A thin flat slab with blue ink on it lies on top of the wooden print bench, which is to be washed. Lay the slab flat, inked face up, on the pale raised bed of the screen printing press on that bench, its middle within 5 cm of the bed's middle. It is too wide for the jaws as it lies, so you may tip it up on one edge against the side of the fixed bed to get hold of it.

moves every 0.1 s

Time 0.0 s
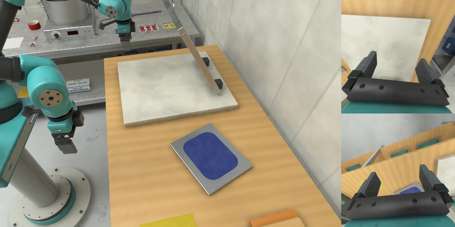C547 R425640356500600500492500600094 L446644500500600500491500600094

R500500500500500500460 L500500500500500500461
R503501501500500500460 L501502497499499499500
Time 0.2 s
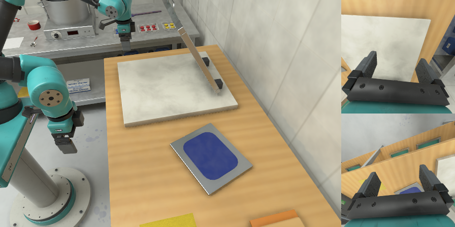C547 R425640356500600500492500600089 L446644499500600500491500600090

R508504503501500499460 L504504493497498497500
R518509507502499498460 L509509486495497495500
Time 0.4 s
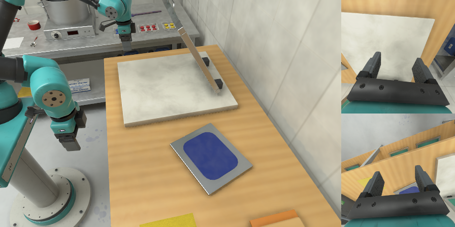C547 R427641357501600501492499600071 L447645497503600497489503599072

R529513511504499497460 L513513478492495492500
R538517515505499497460 L515515473490493490500
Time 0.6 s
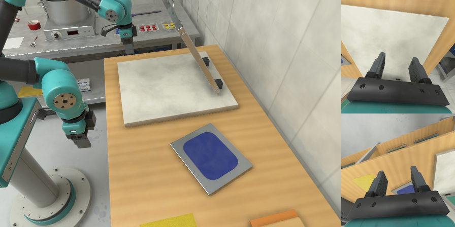C547 R433643359502600503491497600057 L450647493508599492487508599058

R542519517505499496460 L515514472489492489500
R545521517505499495460 L516514471488491489500
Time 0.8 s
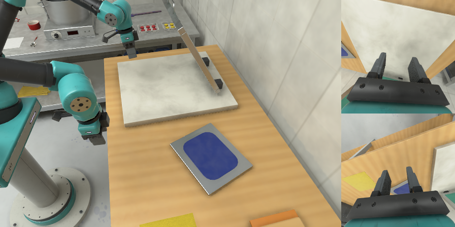C547 R444649364506600508490493599035 L454651486519597483480520596055

R545520517506499495461 L516512472488490489500
R544520518506498496500 L515510474488489489500
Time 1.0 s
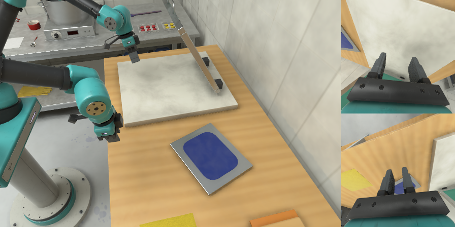C547 R454653368508599512488489599017 L458654480528593477475530592055

R545521518506498495500 L513509476488488490500
R545521517506499495500 L512507478488488491500
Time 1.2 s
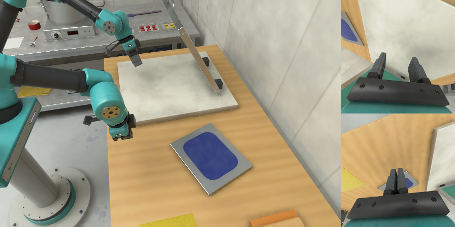C547 R464658371511598517487485598000 L460656475537589472469540586055

R545520517506499495500 L512507479488488491500
R545519518505499495500 L512506483489488491500
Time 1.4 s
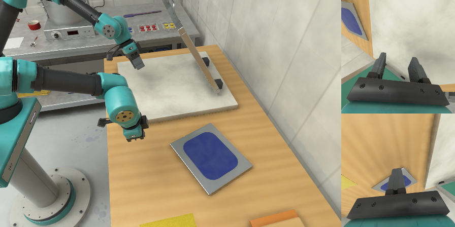C547 R471661374514597520486482597000 L463657471543585469466547581055

R544520518505499495500 L511504486490487491500
R544520518506499495500 L511502488490487492500
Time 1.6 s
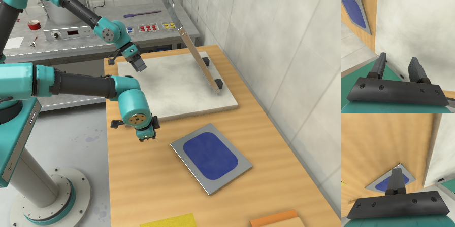C547 R481665378516596524484479596000 L465658468552579468461556574055

R546521517506499495500 L511501490490486492500
R541519516506498495500 L511501492490486492500
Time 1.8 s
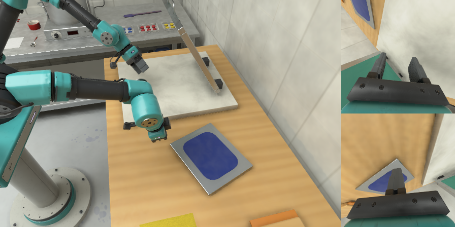C547 R493671383520594529482474595000 L468659465562572468457565562055

R535516514507498495500 L510499493490486492500
R528515511506499496500 L509499495489486492500
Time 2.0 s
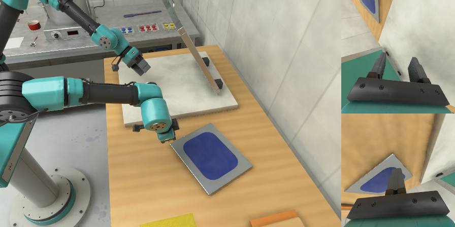C547 R500675386522591534480470593000 L470658464569565470455572552055

R522518509 L508498495489487492500
R517522507 L507497494489488492500
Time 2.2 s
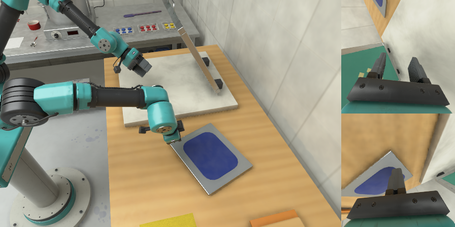C547 R504678388523591536479469593000 L472658463575560471454578544055

R512525504500500499500 L505496494488489492500
R507524502 L504495495488489492500
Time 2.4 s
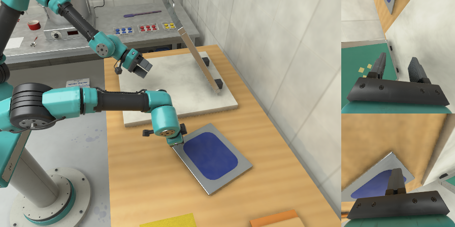C547 R507685389523591535479469593000 L473657462582551473456585530055

R503519501 L503495497488489492500
R501511500 L501497499488488492500
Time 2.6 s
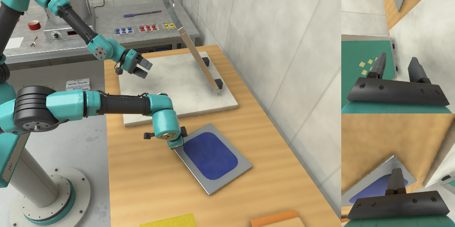C547 R507688389524590536479469593000 L474656461587544476460590518055

L499498501488488492500
L497498503489488492500
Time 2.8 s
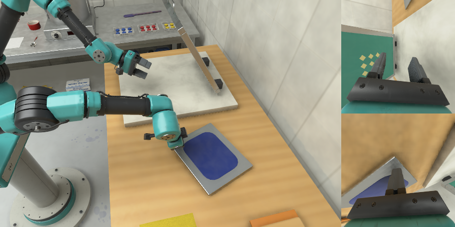C547 R507689389524590536479469593000 L473655462591536481464593506055

L496499505491488492500
L496500504493490494500
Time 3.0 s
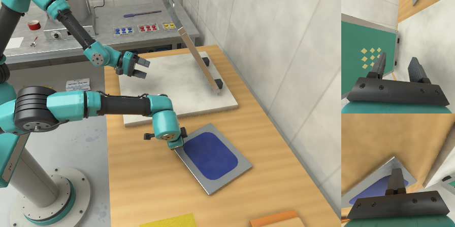C547 R507689389524590536479469593000 L472655463595530487469595497055

L497500503495494496500
L498499502498497498500
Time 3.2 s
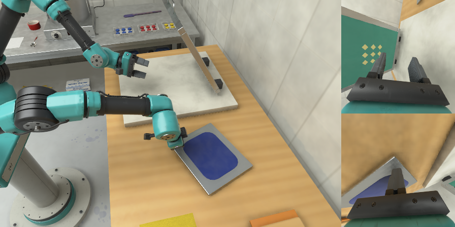C547 R507689389524590536479469593000 L472655463596527490472596493055

L499500501
hold
hold
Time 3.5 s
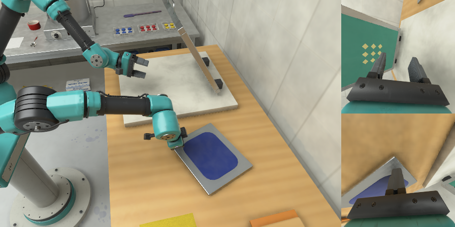C547 R507689389524590536479469593000 L472655464596527490472596493055

hold
R500502500
R500504500
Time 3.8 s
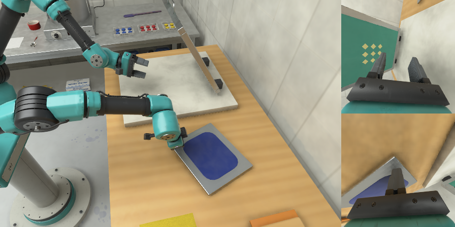C547 R507689389524590536479469593000 L472655464596527490472596493055

R500505500
R500505500
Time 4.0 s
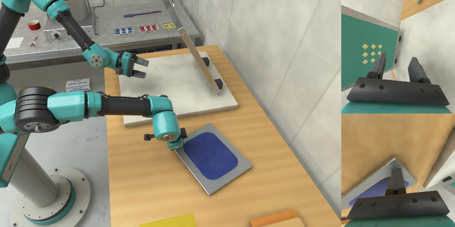C547 R507690389524590536479469593000 L472655464596527490472596493055

R500505500
R500505500
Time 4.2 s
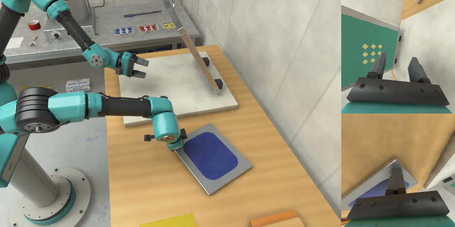C547 R507691389524590536479469593000 L472655464596527490472596493055

R500500500
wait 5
R500505500
R500510501
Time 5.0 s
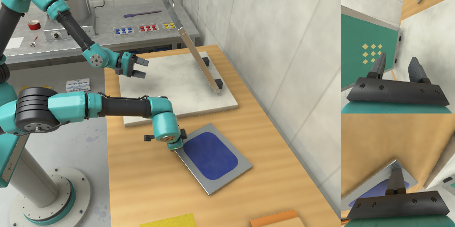C547 R507691389524590536479469593000 L472655464596527490472596493055

R498510505
R496510510
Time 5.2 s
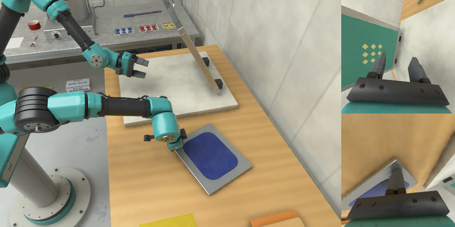C547 R507691389525590535479470593000 L472655463596527490472596493055

R491510519
R487511527
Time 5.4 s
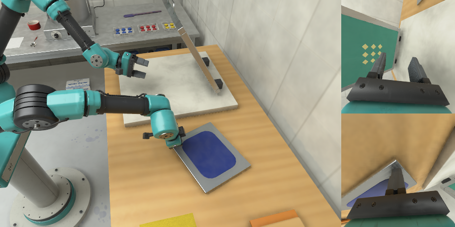C547 R506691391525590535479470593000 L472655463596527490472596493055

R486511530 L500500500
R486510530
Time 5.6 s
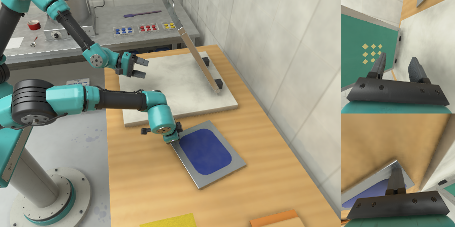C547 R503691398525590535479470593000 L472655463596527490472596493055

R486510530
R486510529
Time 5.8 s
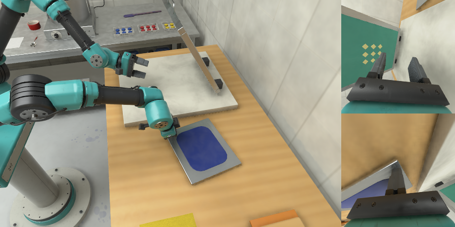C547 R500691404525590535479470593000 L472655463596527490472596493055

R489510523
R492510517
